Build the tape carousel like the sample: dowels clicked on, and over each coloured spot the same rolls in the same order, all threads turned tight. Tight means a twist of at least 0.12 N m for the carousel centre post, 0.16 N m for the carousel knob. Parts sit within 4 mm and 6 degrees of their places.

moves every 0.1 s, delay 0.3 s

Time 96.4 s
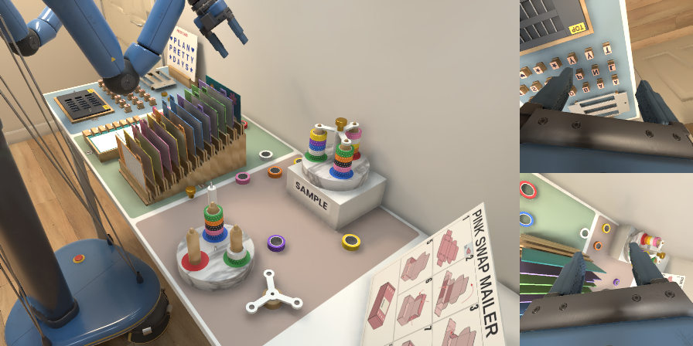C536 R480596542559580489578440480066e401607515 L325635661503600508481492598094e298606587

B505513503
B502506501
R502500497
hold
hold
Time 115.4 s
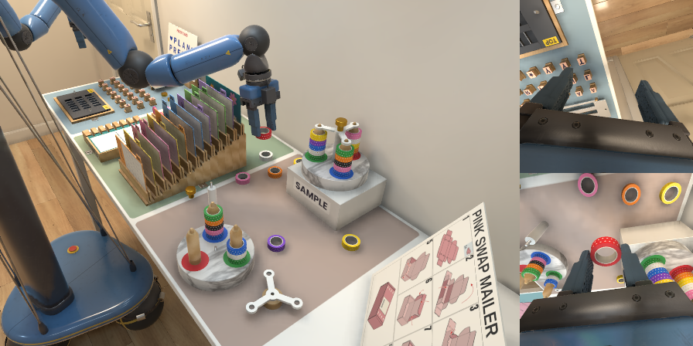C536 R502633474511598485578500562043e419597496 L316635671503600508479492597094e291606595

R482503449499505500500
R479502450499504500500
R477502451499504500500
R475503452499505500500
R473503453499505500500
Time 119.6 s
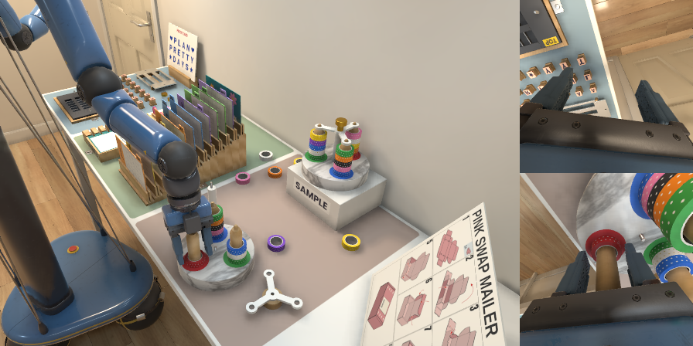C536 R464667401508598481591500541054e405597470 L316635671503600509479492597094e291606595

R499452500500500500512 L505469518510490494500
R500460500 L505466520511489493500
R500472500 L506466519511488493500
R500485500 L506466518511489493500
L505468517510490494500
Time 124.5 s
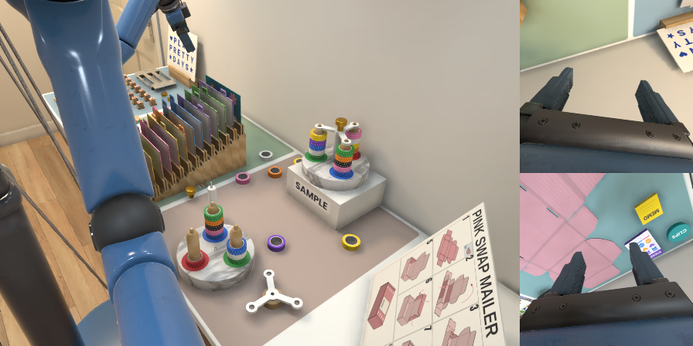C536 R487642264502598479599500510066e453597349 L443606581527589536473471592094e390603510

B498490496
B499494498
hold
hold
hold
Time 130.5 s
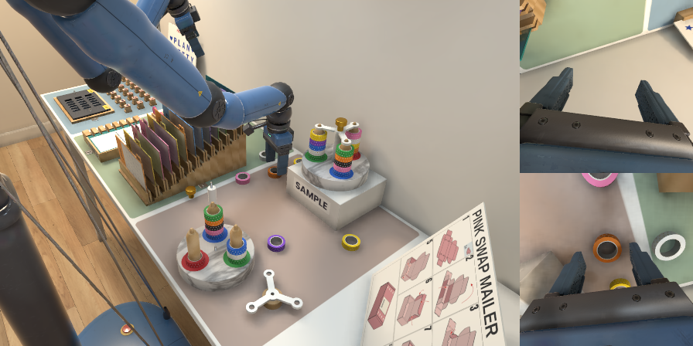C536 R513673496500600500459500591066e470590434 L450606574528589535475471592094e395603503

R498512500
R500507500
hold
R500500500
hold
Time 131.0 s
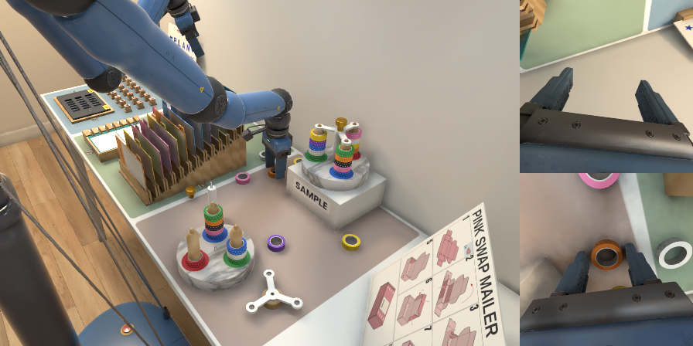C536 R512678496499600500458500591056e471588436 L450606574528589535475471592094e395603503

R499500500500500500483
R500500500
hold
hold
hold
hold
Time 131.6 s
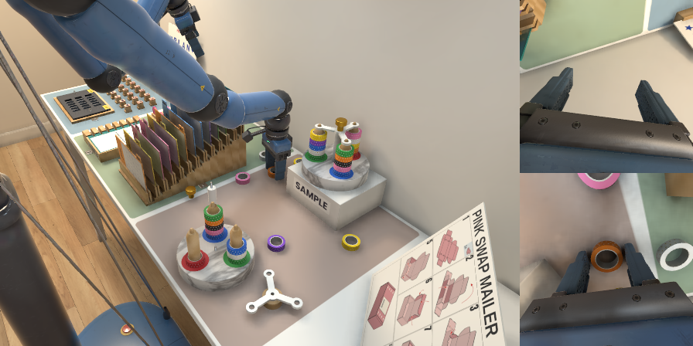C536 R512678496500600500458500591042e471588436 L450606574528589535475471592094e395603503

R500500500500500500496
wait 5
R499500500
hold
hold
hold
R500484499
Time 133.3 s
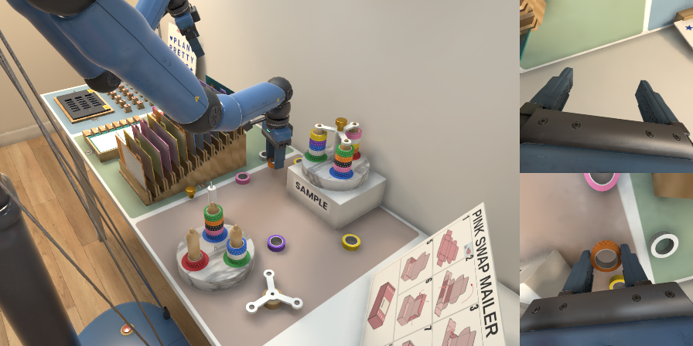C536 R511664494500600500458500591042e465596427 L450606574528589535475471592094e395603503

R478484457
R477489455
R477492454
R477493453
R477492454500500500500
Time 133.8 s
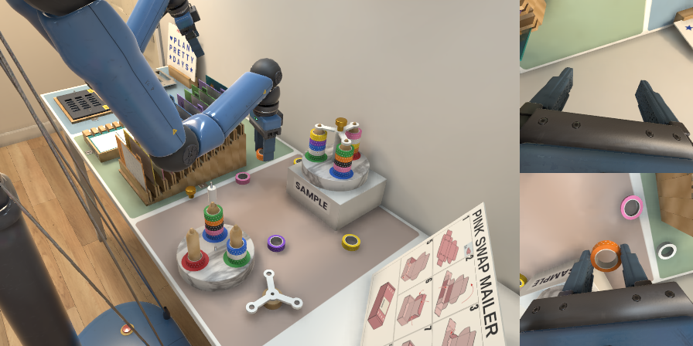C536 R501649474500600500458500591042e453607409 L450606574528589535475471592094e395603503

R477492454501500499500
R477493455502500498500
R477492455502501498500
R477492455501500498500
R477492455500500499500
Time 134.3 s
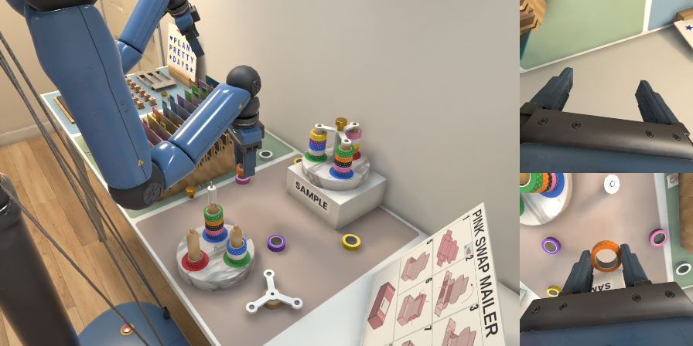C536 R488645449501600502458499591042e437612387 L450606574528589535475471592094e395603503

R477492454
R477493454498500501500
R477494455497500502500
R478497456497500502500
R479501459498500502500
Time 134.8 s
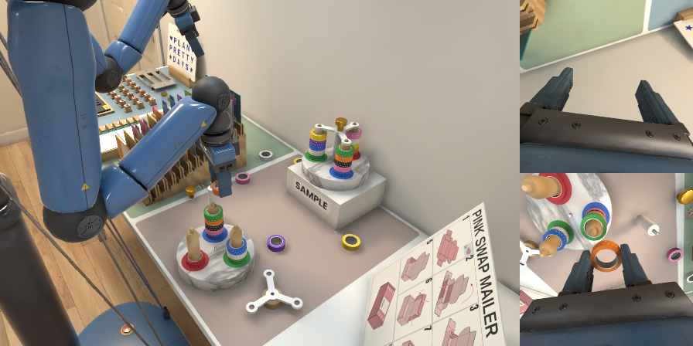C536 R475640424503600504458498591042e417608368 L450606574528589535475471592094e395603503

R484509468
R489515479
R495512489499500500500
hold
hold
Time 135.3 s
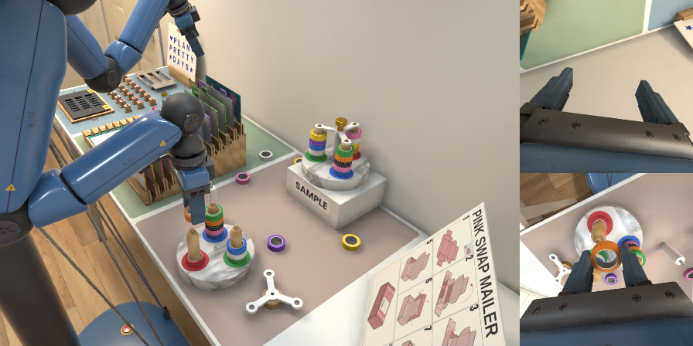C536 R465642403500600501458499591042e396599363 L450606574528589535475471592094e395603503

hold
hold
hold
R499509500
R499519500
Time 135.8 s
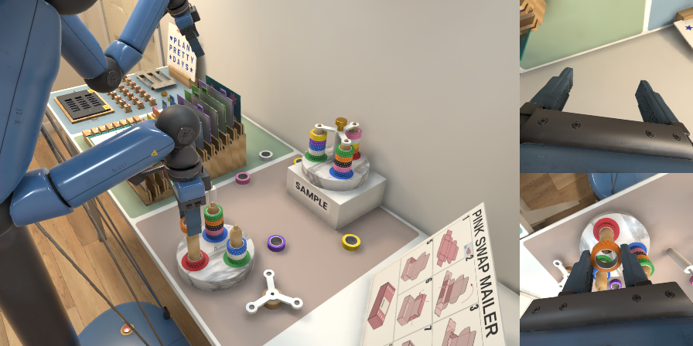C536 R464644401500600500458500591042e395599363 L450606574528589535475471592094e395603503

R500527500
R500533500
R500535500
R500532500
R500521500
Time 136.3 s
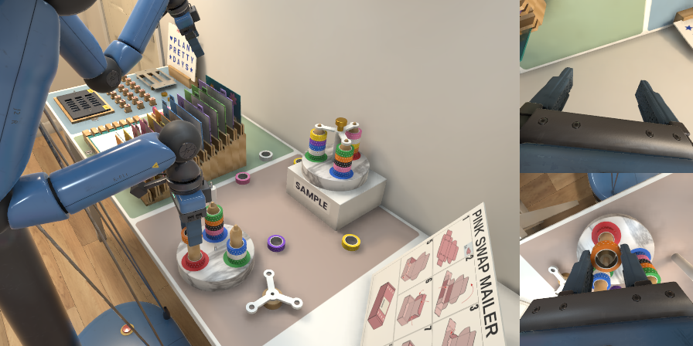C536 R464655402500600500458500591042e394598362 L450606574528589535475471592094e395603503

R500510500500500500512
R500504500
hold
hold
hold
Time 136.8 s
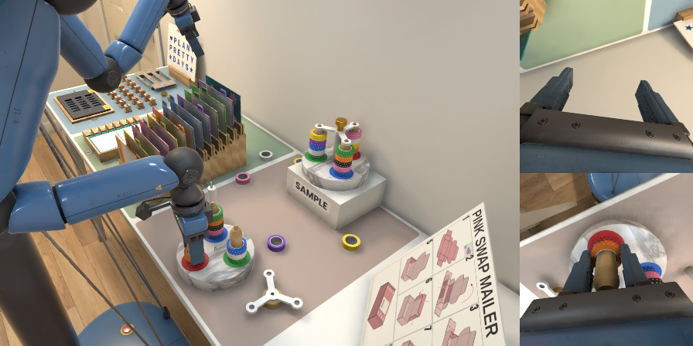C536 R464666402500600500458500591050e395599362 L450606574528589535475471592094e395603503

hold
R500485500
R500469500
R501458500
R504453501
R517462504500499500500
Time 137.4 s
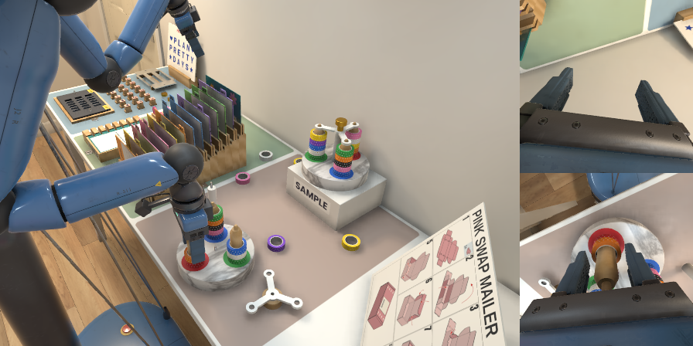C536 R464659402500600500458500591054e394598362 L450606574528589535475471592094e395603503

R532477507500497500503
R543493510500496501500
R550505512499496501504
R552509512499496500500
R552509511500496499500
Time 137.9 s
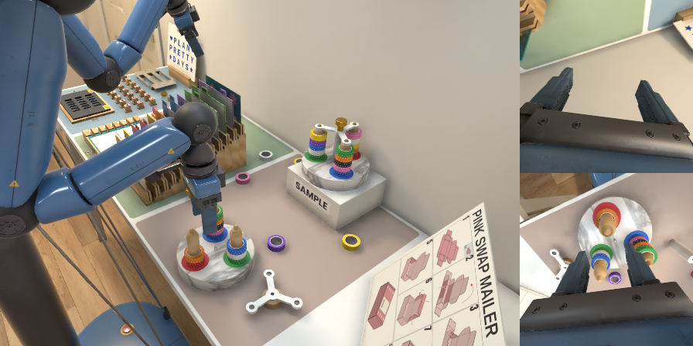C536 R476643404500600501455499589054e406606372 L449606574528589535475471592094e395603503

R551509511500496499500
R551508511500496500503
R551508512500496500500
R551509512500496499500
R551509512500496499500
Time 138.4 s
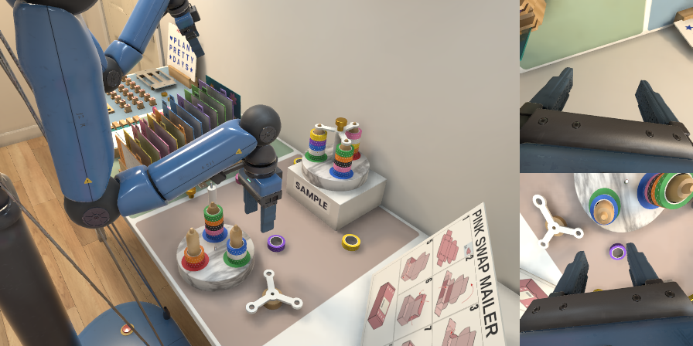C536 R505648411499600500448500585061e433612385 L450606574528589535475471592094e395603503

R551509512500496499503
R551508512500496499500
R551509511500496499500
R550511511501495500500
R547514511501495500500
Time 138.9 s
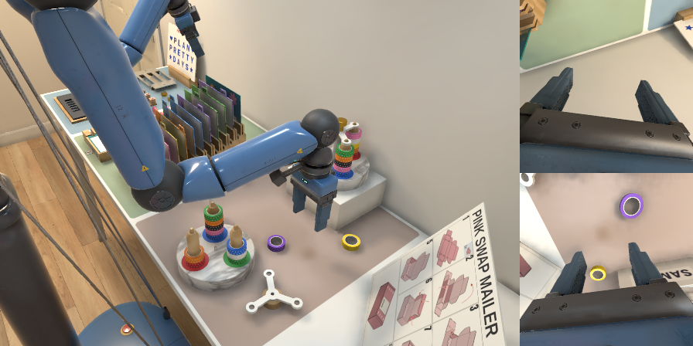C536 R534654417499600500442500581064e459608393 L450606574528589535475471592094e395603503

R536523509500497499500
R523532506500499499503
R511533503
R502528500
R498517500
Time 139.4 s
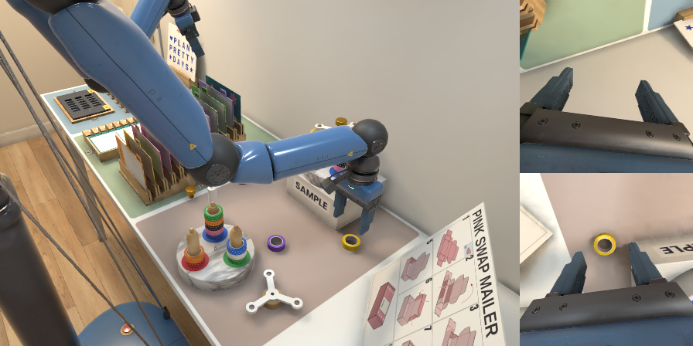C536 R556665422499600500436499577064e480599399 L450606574528589535475471592094e395603503

R499505500
hold
hold
hold
hold
R500508500500500500492
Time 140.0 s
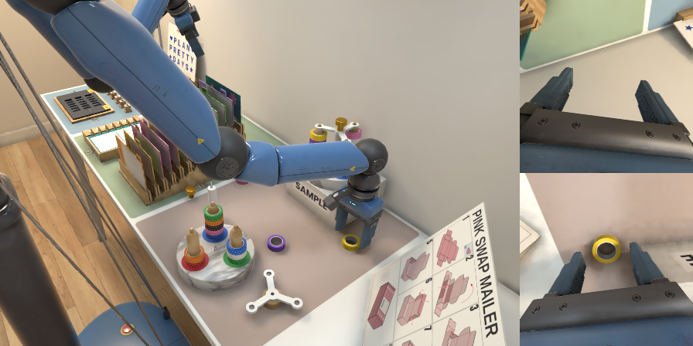C536 R557673422500600500436500577067e482598400 L450606574528589535475471592094e395603503

R500515500500500500489
R500513500
R500508500
hold
hold
R499499500500500499483
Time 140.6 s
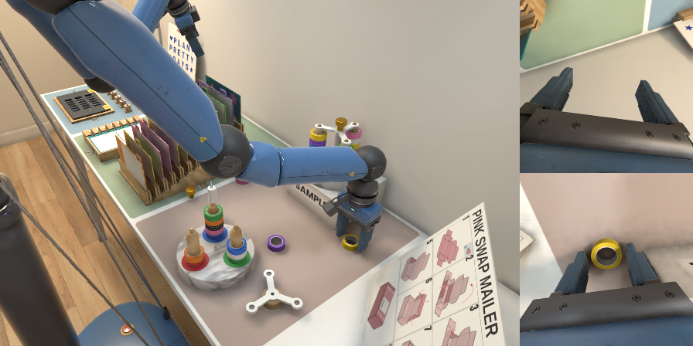C536 R557678422499600500436500577056e484597400 L450606574528589535475471592094e395603503

R499500500
R499501500
hold
R500501500500500501495
hold
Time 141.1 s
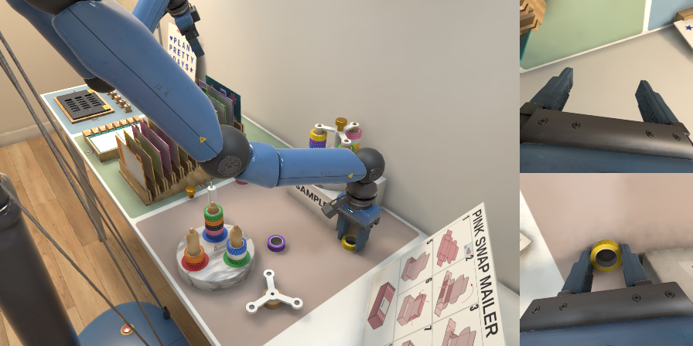C536 R557678423500600500436500577043e483597400 L450606574528589535475471592094e395603503

hold
R499485499
R497468499
R491457498
R483454496
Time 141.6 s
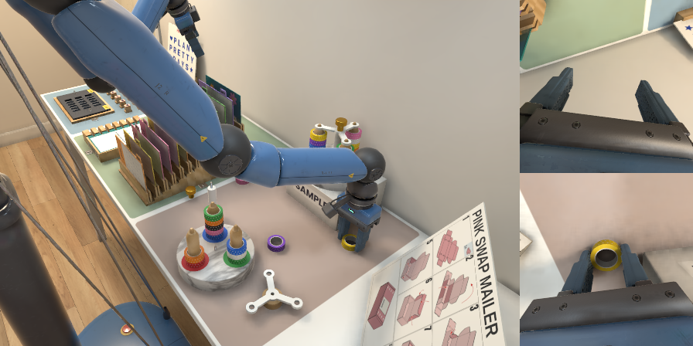C536 R556677422500600500436500577043e482598400 L450606574528589535475471592094e395603503

R473458494
R464465492
R457475490
R453483489
R451488489
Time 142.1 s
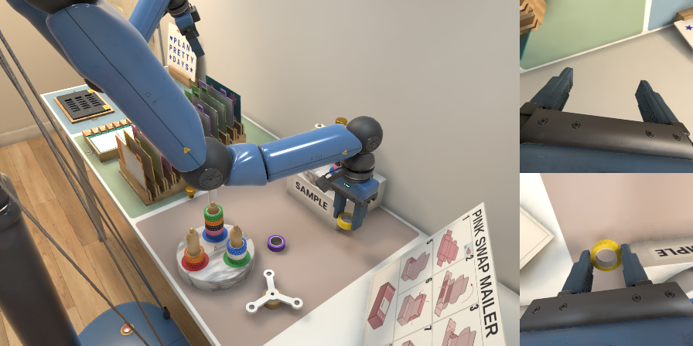C536 R547655420500600500436500577043e469605396 L450606574528589535475471592094e395603503

R451490488500500500500
R450491488500500499500
R450491489501500498500
R450491489501500498500
R451491488501500498500
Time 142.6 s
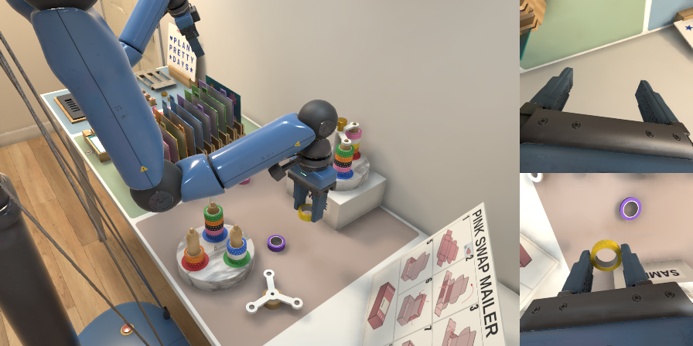C536 R522647414501600500436500577043e446611389 L450606574528589535475471592094e395603503

R451491488
R451491489
R451492489
R451492488500500502500
R452495489499500504500
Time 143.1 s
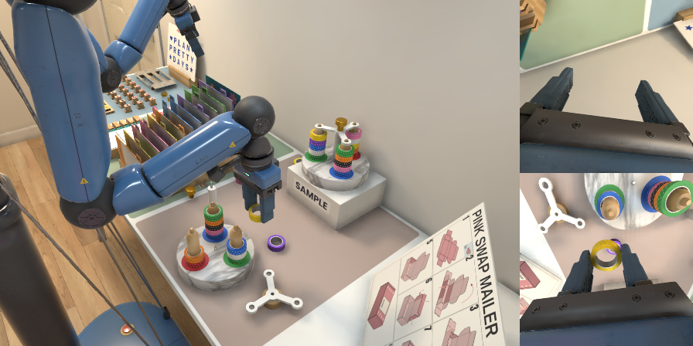C536 R494642408505600502436502577043e419610379 L450606574528589535475471592094e395603503

R454500490498500504500
R465509492
R477515494
R489511497500500501500
R497504500
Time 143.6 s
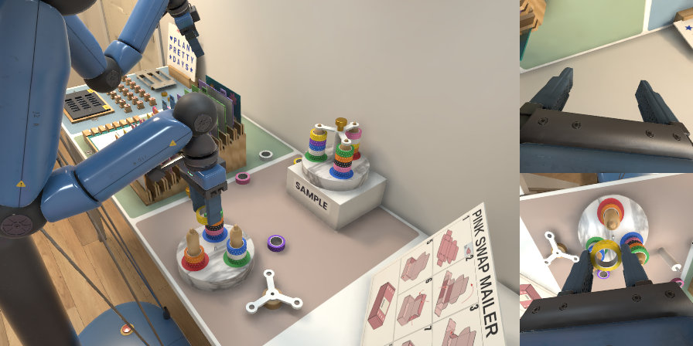C536 R468640403501600500436501577043e398601365 L450606574528589535475471592094e395603503

hold
hold
R501508500
R501516499
R500522499
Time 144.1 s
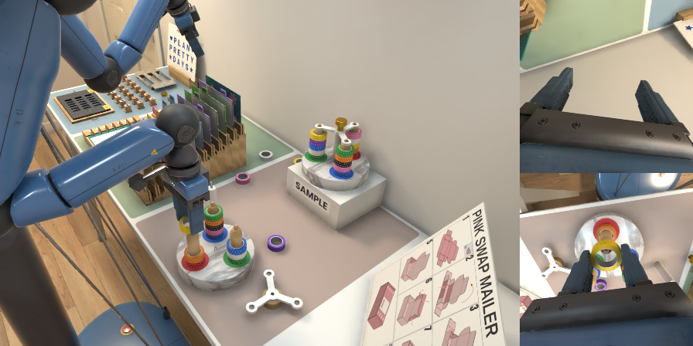C536 R464643402500600500436500577043e396599362 L450606574528589535475471592094e395603503

R500526500
R500528500
R500527500
R500518500
R500509500500500500511
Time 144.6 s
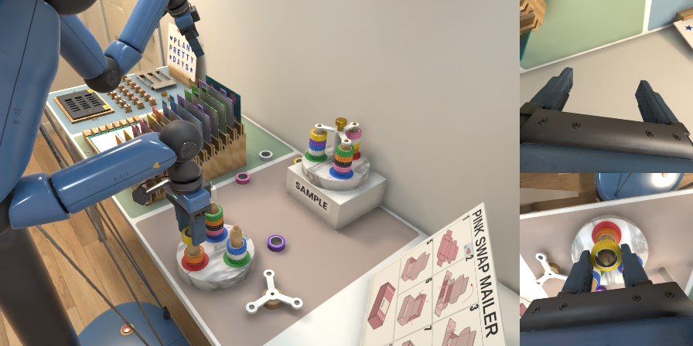C536 R464655402500600500436500577043e395598362 L450606574528589535475471592094e395603503

R500504500
hold
hold
hold
hold
